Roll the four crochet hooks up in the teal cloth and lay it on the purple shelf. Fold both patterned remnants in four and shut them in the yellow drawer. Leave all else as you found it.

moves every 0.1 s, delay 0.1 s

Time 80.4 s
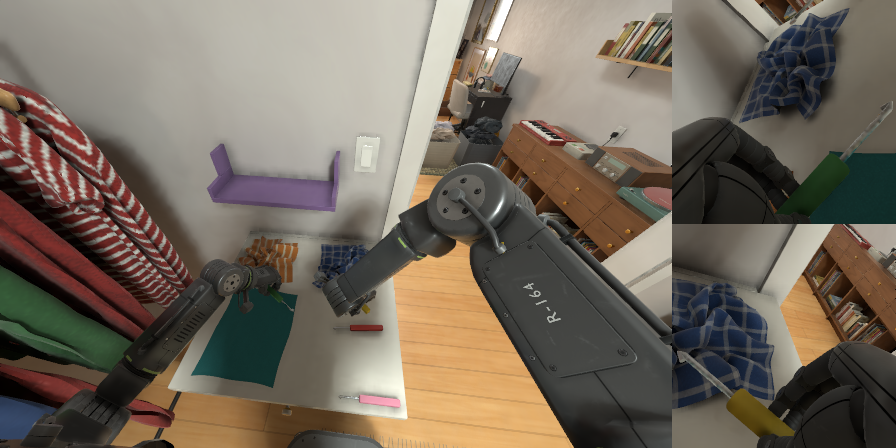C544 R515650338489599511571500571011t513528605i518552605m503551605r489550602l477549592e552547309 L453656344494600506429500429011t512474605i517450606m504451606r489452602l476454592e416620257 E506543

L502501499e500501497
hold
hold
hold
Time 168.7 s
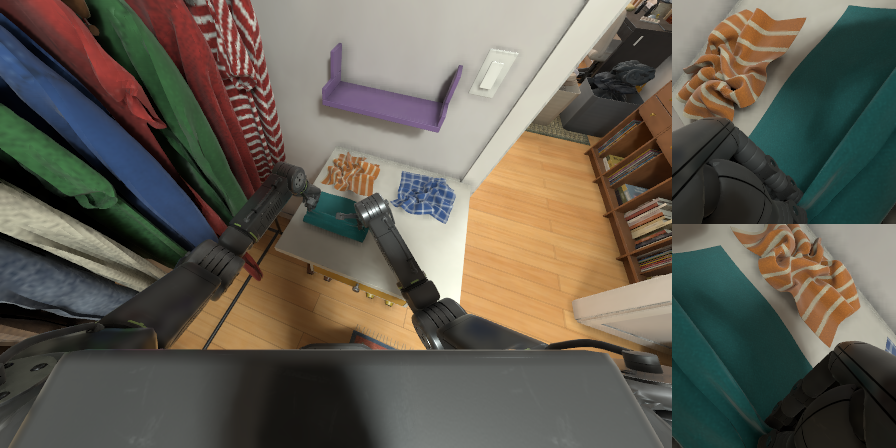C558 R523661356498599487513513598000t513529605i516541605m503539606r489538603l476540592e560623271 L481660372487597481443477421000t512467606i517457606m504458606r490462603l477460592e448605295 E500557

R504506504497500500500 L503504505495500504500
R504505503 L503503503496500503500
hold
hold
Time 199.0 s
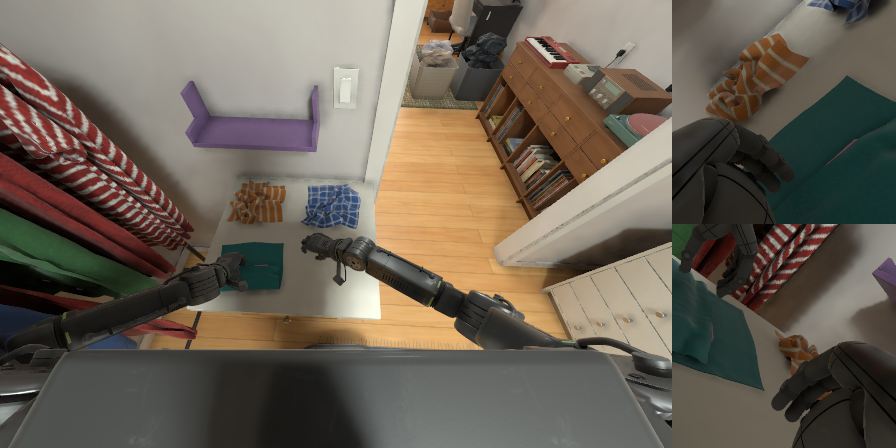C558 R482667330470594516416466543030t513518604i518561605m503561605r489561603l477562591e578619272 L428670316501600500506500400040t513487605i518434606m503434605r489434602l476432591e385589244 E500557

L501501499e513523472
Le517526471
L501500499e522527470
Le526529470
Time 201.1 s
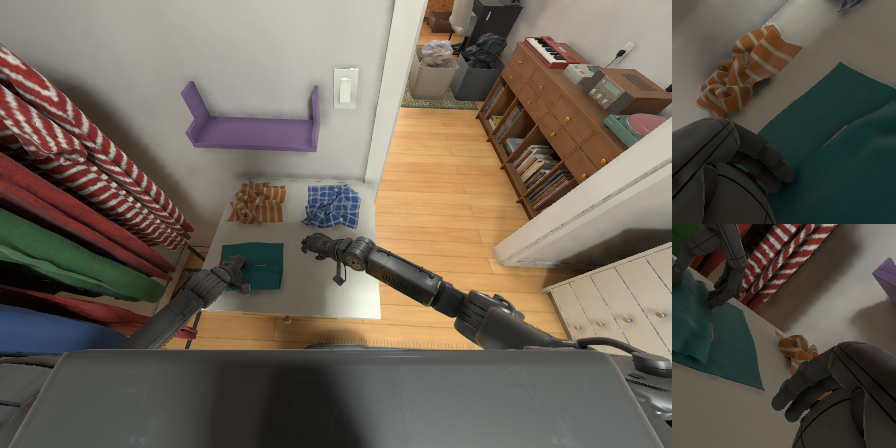C558 R482667330470594516416466543030t513518604i518561605m503561605r489561603l477562591e578619272 L428676316500600500507500400040t513487605i518434606m503434605r489434602l476432591e401608226 E500557

L502503498
hold
hold
L502502498t500496500i500503500m500502500r500503500l500504500
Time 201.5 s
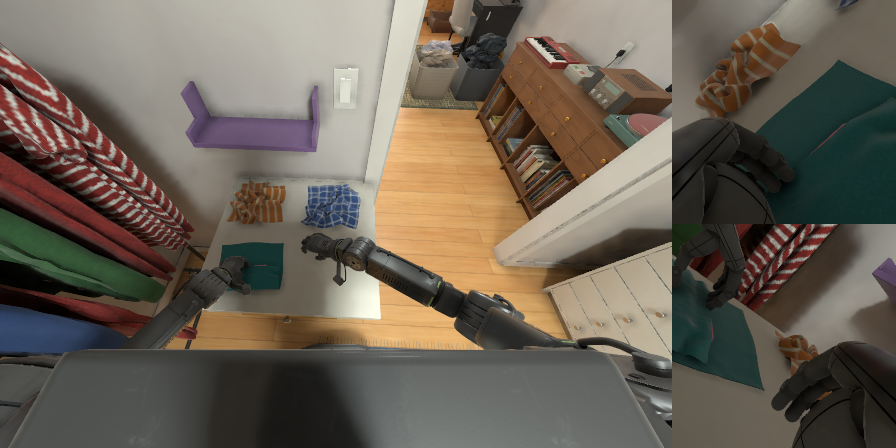C558 R482667330470594516416466543030t513518604i518561605m503561605r489561603l477562591e578619272 L428677316500600500507500400040t512487605i518434606m503434605r489434602l476432591e401609226 E500557

L502502497t500494500i500505500m500505500r500505500l500507500
L502502496i500506500r500505500
L502502495t501495500i500506500m500505500r500506500l501506500
L502502495t501495500i500506500m500505500r500506500l501506500
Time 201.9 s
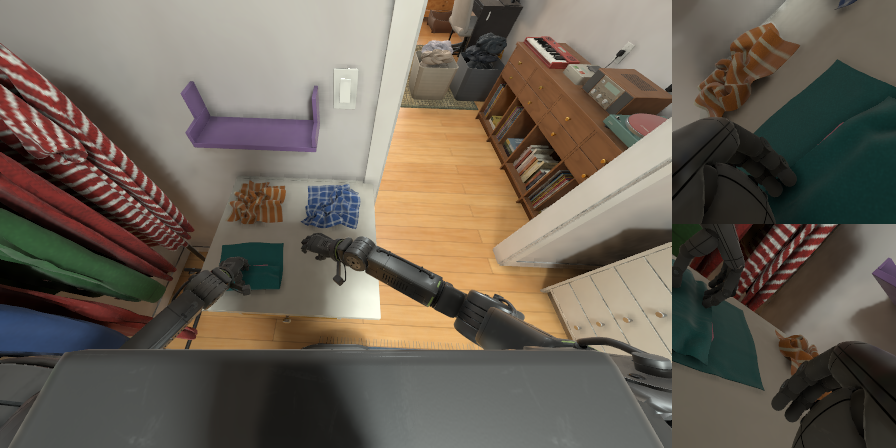C558 R482667330470594516416466543030t513518605i518561605m503561605r489561603l477562591e578619272 L428677315500600500506500400031t512483605i518441606m503439605r489439602l477439591e401608226 E500557

L502502495t501495500i500506500m500505500r500506500l500505500
L502502495t500495500i500506500m500505500r500506500l500505500
L502502495t501495500i500506500m500505500r500506500l500504500
L502502495t501495500i500506500m500505500r500506500l500505500
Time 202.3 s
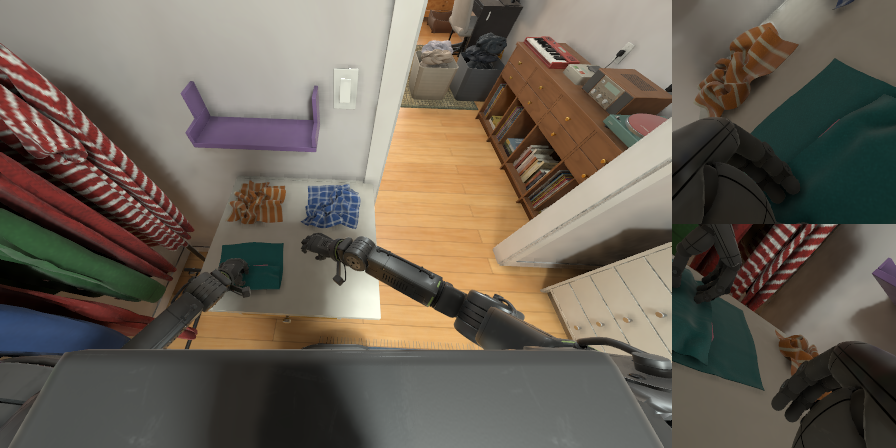C558 R482667330470594516416466543030t513518604i518561605m503561605r489561603l477562591e578619272 L428677314500600500506500400019t512478605i518448606m503445605r489447603l477446591e401608225 E500557

L501502494t501495500i500506500m500505500r500506500l500504500
L501502494t501495500i500506500m500505500r500506500l500504500
L502502494t501495500i500507500m500505500r500506499l500505500
Lt500495500i500507499m500505500r500506499
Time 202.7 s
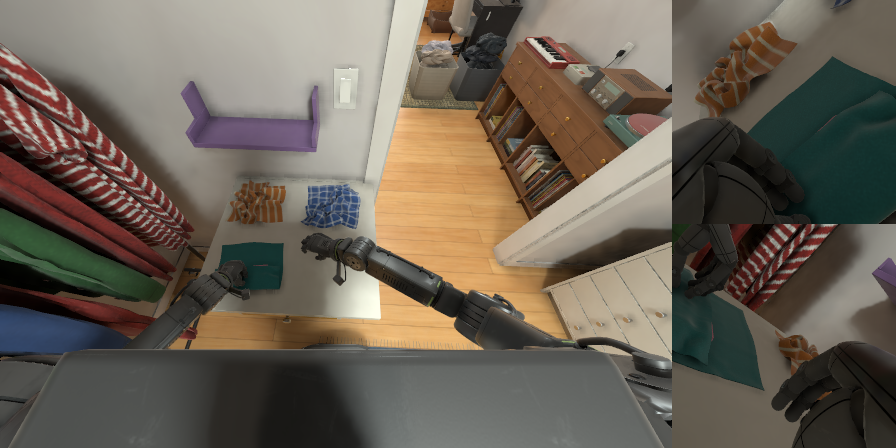C558 R482667330470594516416466543030t513518604i518561605m503561605r489561603l477562591e578619272 L428677312500600500506500400008t512473605i518454606m503451605r489453603l477450591e401608224 E500557

L502502497t500495500i500506498m500505500r500506500l500505500
Lt500495500i500505499m500505500r500505500l500505500
L501502498t501494500m500505500r500504500l500505500
Lt501493500m500505500l501505500
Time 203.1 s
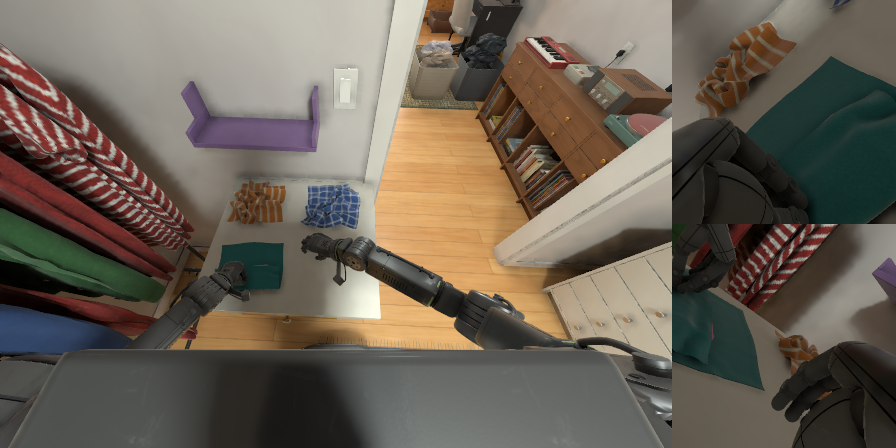C558 R482667330470594516416466543030t513518604i518561605m503561605r489561603l477562591e578619272 L428677312500600500506500400000t512469605i518460605m503457605r489460602l476456592e401608223 E500557

Lt501493500m500505500
Lt501491499
Lt501491497i499502499m500502499
Lt501485495i499506498m501504498
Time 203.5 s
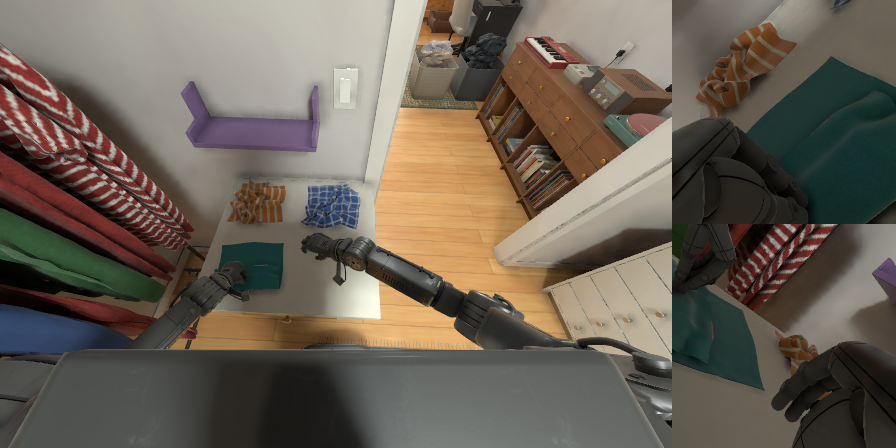C558 R482667330470594516416466543030t513518604i518561605m503561605r489561603l477562591e578619272 L428677312500600500506500400000t512466606i518459605m503461606r489462602l477460592e401608223 E500557

Lt502482494i499508497m501504498
hold
Lm500504498
Li498509496
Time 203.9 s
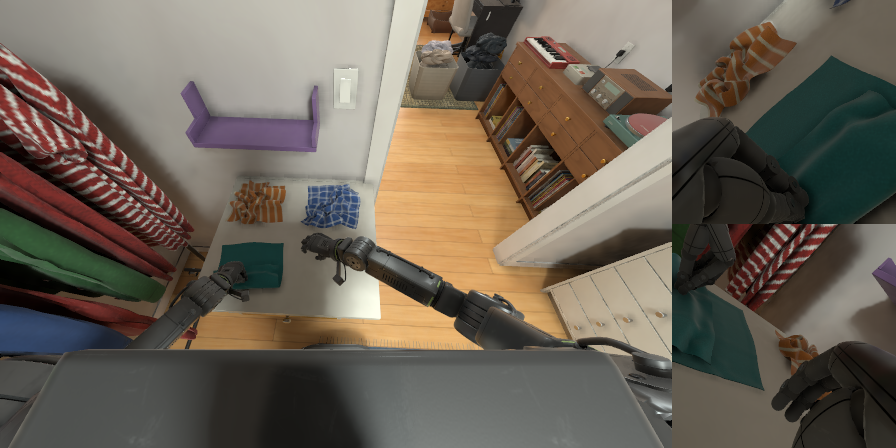C558 R482667330470594516416466543030t513518605i518561605m503561605r489561603l477562591e578619272 L428677312500600500506500400000t512462605i519459605m504462605r489462602l477460592e401608223 E500557

Lt502485494
Li497509496
hold
Lt502486495
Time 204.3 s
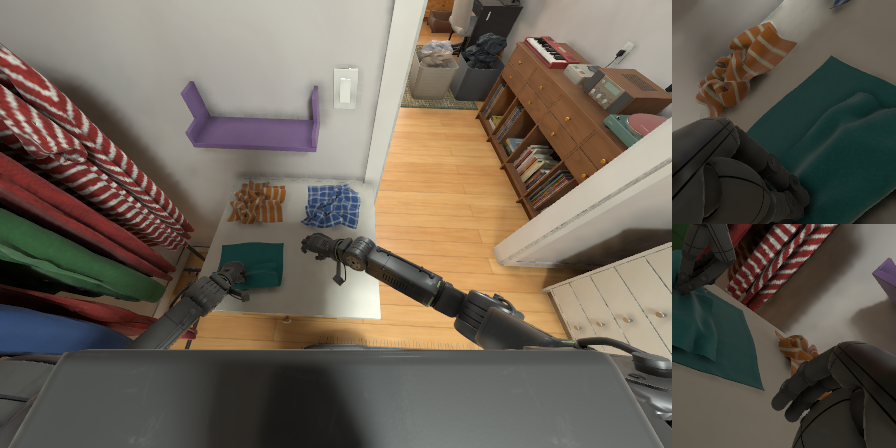C558 R482667330470594516416466543030t513518605i518561605m503561605r489561603l477562591e578619272 L428677312500600500506500400000t512461605i519459605m503462605r489462602l477460592e401608223 E500557

hold
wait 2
L502500498
L502499498
L502497498
